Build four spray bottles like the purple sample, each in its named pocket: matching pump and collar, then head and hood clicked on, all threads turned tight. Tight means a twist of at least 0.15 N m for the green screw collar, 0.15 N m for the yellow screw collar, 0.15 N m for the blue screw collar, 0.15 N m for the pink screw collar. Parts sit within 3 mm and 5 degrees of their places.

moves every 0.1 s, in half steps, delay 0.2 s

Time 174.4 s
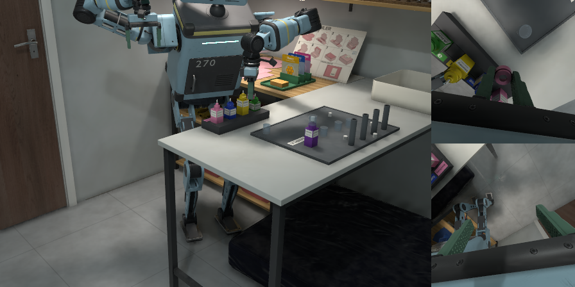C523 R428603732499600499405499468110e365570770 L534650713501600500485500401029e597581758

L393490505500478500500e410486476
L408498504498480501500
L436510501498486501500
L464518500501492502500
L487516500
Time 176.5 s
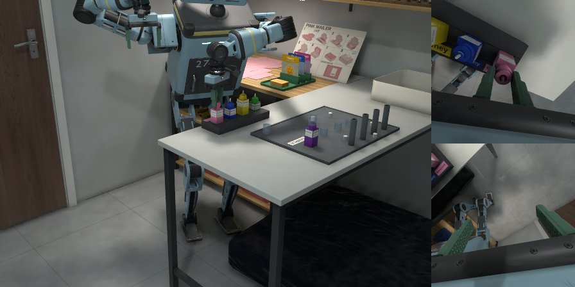C523 R428603732499600499405499468110e365570770 L503659714501600500434501425029e570588747

L501506502500618500500
L500502500500616500500
L500500500500616500500
L500500500500616500500
L500500500500616500500
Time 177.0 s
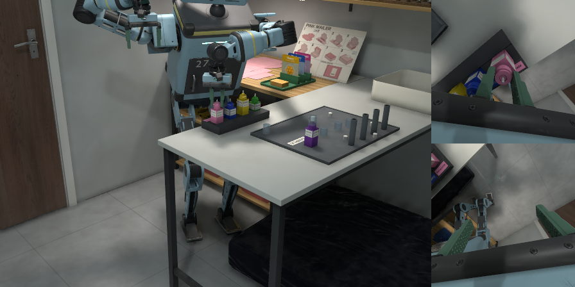C523 R428603732499600499405499468110e364570770 L503659714501600500403501525029e571592747

L500502500500616500500
L500502500500616500500
L500500500500618500500e500502500
L501502502500616500500
L499502503500616500500
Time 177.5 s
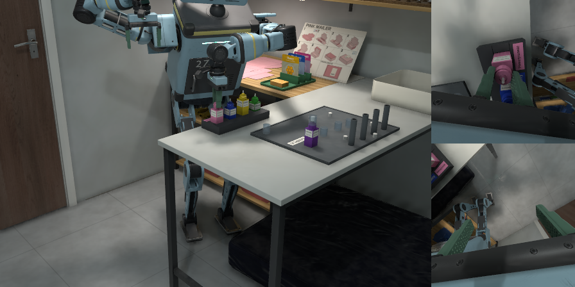C523 R428603732499600499405499468110e365570770 L503660714501600500478500598029e572596746

L501502502500616500500
L500502500502618499500
L500502500501618497500
L501502502499618498500
L501502502500616500500
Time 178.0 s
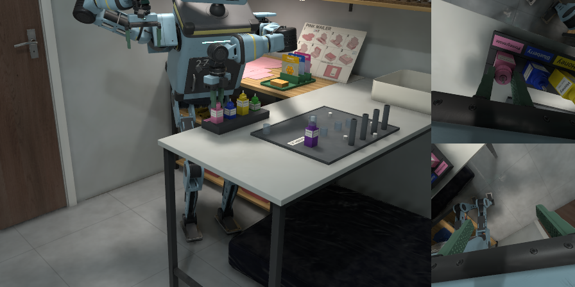C523 R428603732499600499405499468110e364570769 L503660714500600500577500564029e572598746

L501502502502616499500
L501502502502618499500
L501502502502618499500
L500502500502608499500
L500502500500568500500
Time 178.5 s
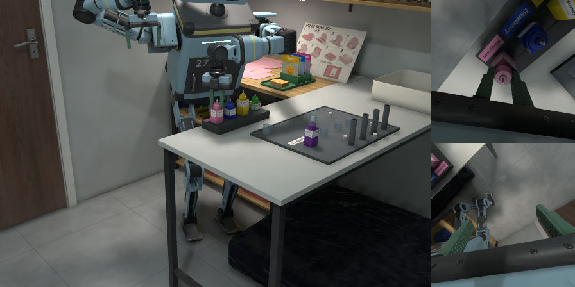C523 R428603732499600499405499468110e364570769 L503660714500600500592500460029e572600746

L500502500500524500500
hold
hold
L500500500500500500512
L498498501500492500500
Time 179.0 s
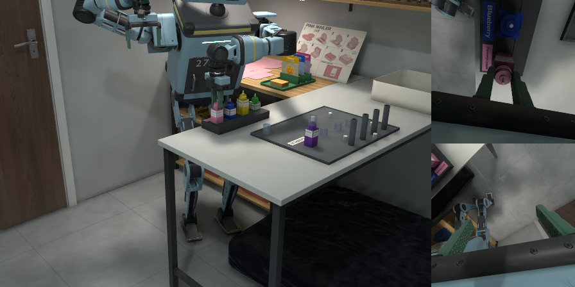C523 R428603732499600499405499468110e364570769 L503660714501600500559500419029e572601746

L499498498500450500500e497490499
L499498498500406500500
L500498500500386500500
L500498500500384500500
L500502500500384500500
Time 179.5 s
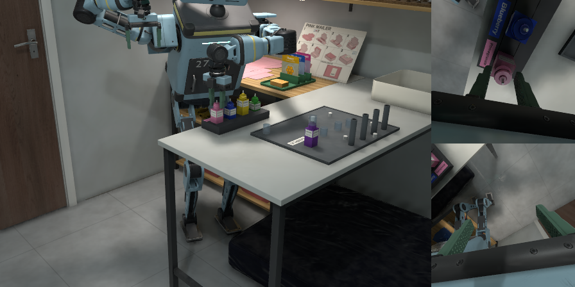C523 R428603732499600499405499468110e365570770 L503660714501600500584499445041e572600746

L500500500500384500500
L500500500500382500500
L500500500498384501500e501486502
L500500500498382501500
L500500500500382500500
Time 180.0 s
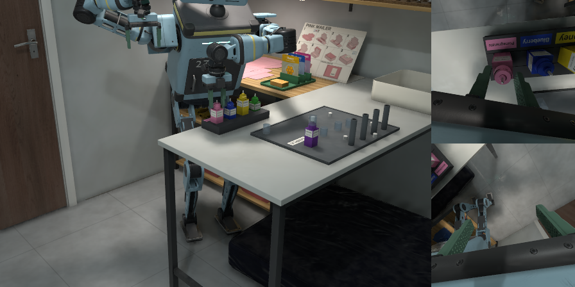C523 R428603732499600499405499468110e365570770 L503660714501600500587499550041e572599746

L500502500501382502500
L500500500501382502500
L500498500500382500500
L500498500500382500500
L500500500498384501500e498486501
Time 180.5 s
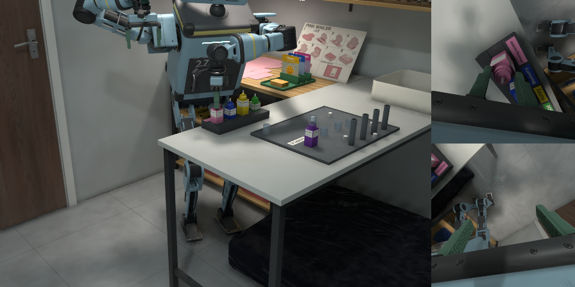C523 R428603732499600499405499468110e364570769 L503660714501600500494500600041e572596746

L500500500500384500500
L500500500500384500500
L500500500500382500500
L500500500500384500500e496482502
L500500500500382500500
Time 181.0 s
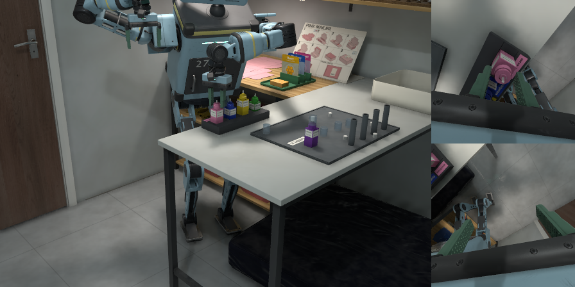C523 R428603732499600499405499468110e365570770 L503660714501600500408501540041e571593747

L500500500498382501500
L500500500500382500500
L500500500501384502500
L500500500501384502500
L500500500500382500500
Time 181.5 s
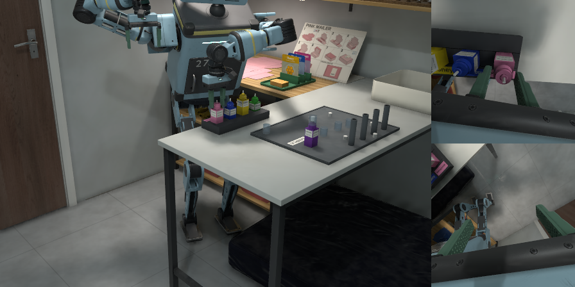C523 R428603732499600499405499468110e364570769 L503660714501600500423501436041e570589747

L499500498500390500483e491476504
L498500501500432500500
hold
L500500500500496500500
hold
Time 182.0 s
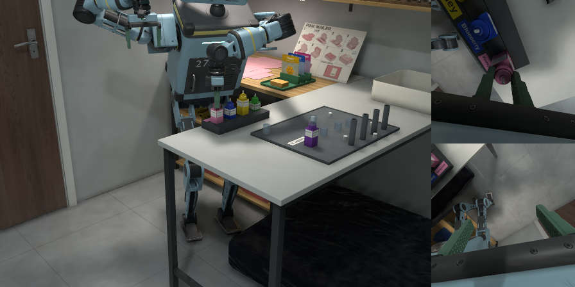C523 R428603732499600499405499468110e364570769 L503660714501600500507500400029e568585748

L500500500500500500495
hold
hold
L501500502500550500500
L501502502502600499500
L500502500502616499500
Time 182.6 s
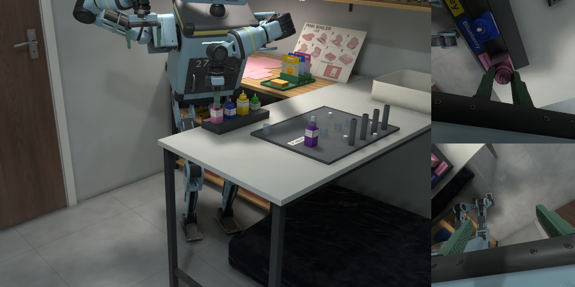C523 R428603732499600499405499468110e364570769 L503660714501600500509500400029e568585748

L500500500500616500500
L501502502500618500500
L501502502502616499500
L501502502502616499500
L501502502502618499500
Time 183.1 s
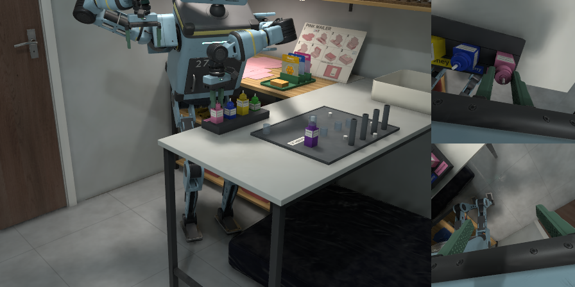C523 R428603732499600499405499468110e364570769 L503660714501600500419500441029e570590747

L501502502500618500500
L500502500500618500500
L502502499500616500500e499506498
L500502500500616500500
L500502500500618500500
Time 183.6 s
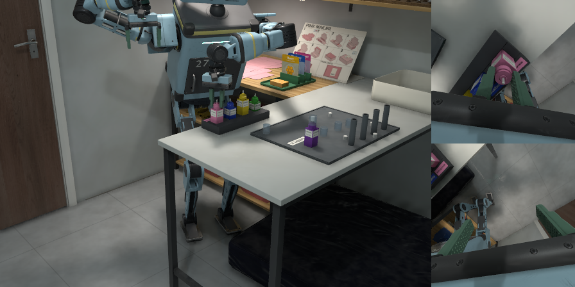C523 R428603732499600499405499468110e364570769 L503660714501600500411501546029e571594746

L500502500499618498500
L500502500500618500500
L500502500500616500500
L500502500500618500500
L500502500500618500500
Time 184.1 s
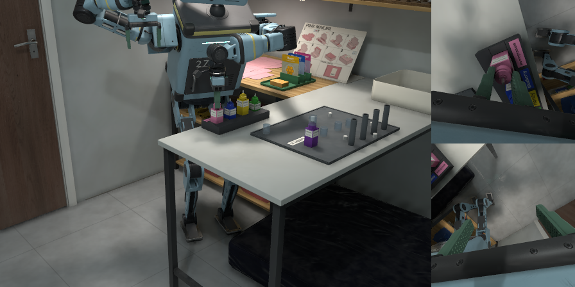C523 R428603732499600499405499468110e365570770 L503660714501600500500500600029e572597746

L500502500500618500500e500500500
L500502500500618500500
L500502500502618499500
L501502502502618499500
L501502502500618500500
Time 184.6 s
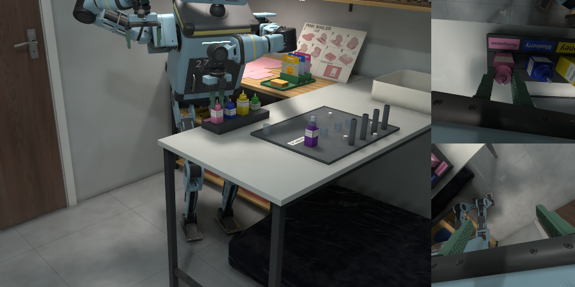C523 R428603732499600499405499468110e364570770 L503660714501600500590499544029e572598746

L501502502500618500500
L500502500502618499500
L500502500502610499500
L500502500500568500500
L501502502500524500500
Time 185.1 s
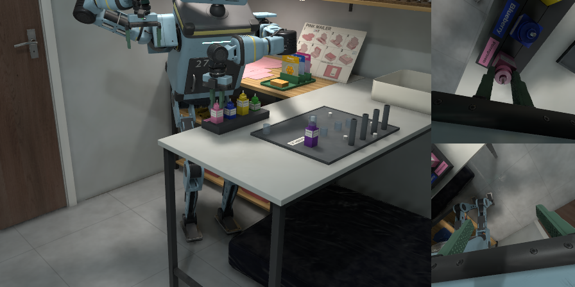C523 R428603732499600499405499468110e364570769 L503660714501600500579499439029e572600746

hold
hold
L500500500500500500512
L498500501500492500500
L500500500500450500500
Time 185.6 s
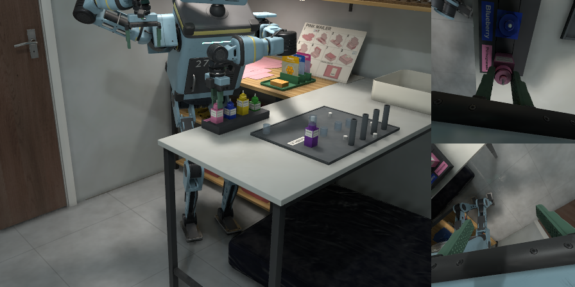C523 R428603732499600499405499468110e364570769 L503660714501600500557499418029e572601746

L500498500500406500500e497492499
L499498498500386500500
L500500500500384500500
L500500500501382502500
L500500500501382502500
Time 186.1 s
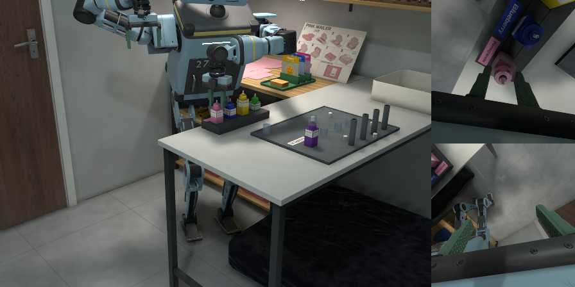C523 R428603732499600499405499468110e365570770 L503660714501600500593499463041e572600746

L500500500500382500500e498488501
L500500500500382500500
L500500500498382501500
L500500500500382500500
L500500500500382500500
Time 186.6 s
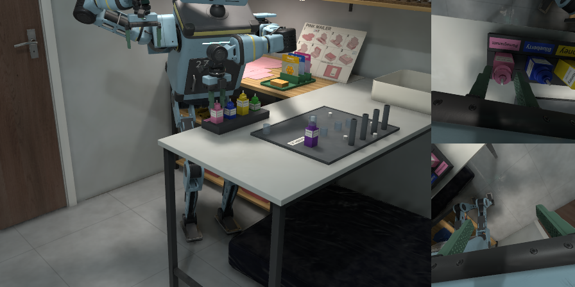C523 R428603732499600499405499468110e365570770 L503660714501600500575499567041e572598746

L500500500500382500500
L500500500498384501500
L500500500498384501500e501488502
L500500500501382502500
L500500500501384502500
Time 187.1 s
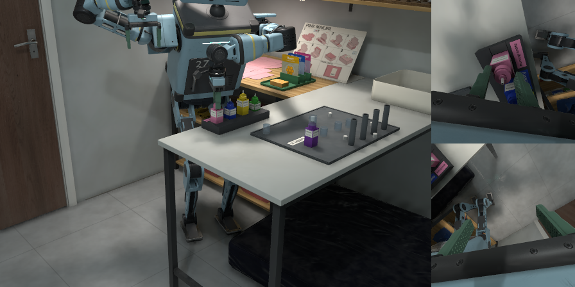C523 R428603732499600499405499468110e365570770 L503660714501600500474500597041e571597746

L500500500500384500500
L500498500500382500500e499482503
L499500498500384500500
L500500500500384500500
L500500500500384500500
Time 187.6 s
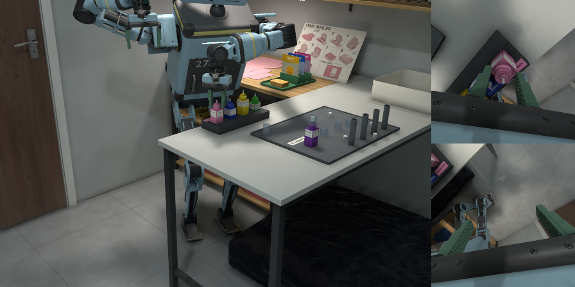C523 R428603732499600499405499468110e365570770 L503660714501600500402501519041e571593747

L500500500500382500500
L500500500500382500500
L500500500498384501500
L498500501498382501500e496478504
L500500500501390502483
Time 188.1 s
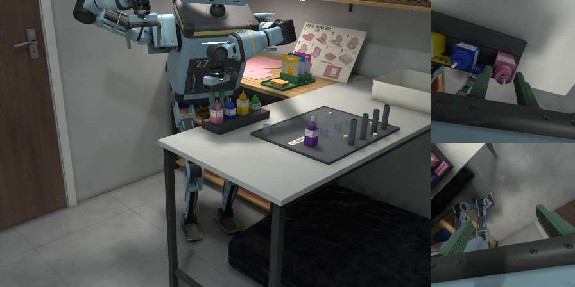C523 R428603732499600499405499468110e365570770 L503660714501600500439501421041e570590747

L500500500501432502500
L500500500500476500500
hold
hold
hold
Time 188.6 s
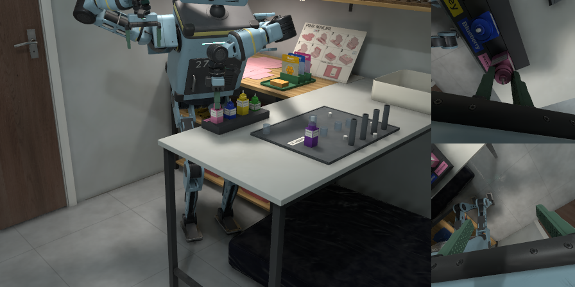C523 R428603732499600499405499468110e365570770 L503660714501600500509500400029e569586748

L500500500500548500500
L502502499502596499500
L502502499502612499500
L501502502500614500500
L501502502499616498500
